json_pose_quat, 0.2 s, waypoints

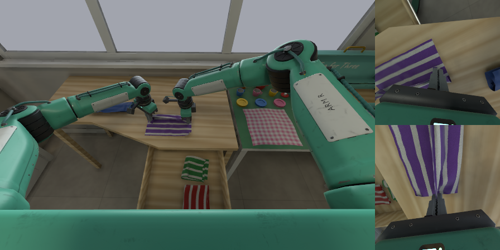R 632 -5 786, 2 -11 -99, 100 -1 2, 2. L 648 201 784, 0 0 -100, 60 80 0, 2. Base. Head 0 52. Camera 132 1 1394, 61 0 -79, 0 -100 0
{"right": {"position": [0.632, -0.005, 0.786], "rotation": [0.045, 0.708, 0.704, -0.034], "gripper": 0.002}, "left": {"position": [0.648, 0.201, 0.784], "rotation": [0.000, 0.319, 0.948, 0.000], "gripper": 0.002}, "base": [0.000, 0.000, 0.000], "head": [-0.002, 0.907]}

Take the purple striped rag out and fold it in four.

{"right": {"position": [0.624, -0.005, 0.777], "gripper": 0.005}, "left": {"position": [0.640, 0.202, 0.777], "rotation": [0.000, 0.331, 0.944, -0.001]}}
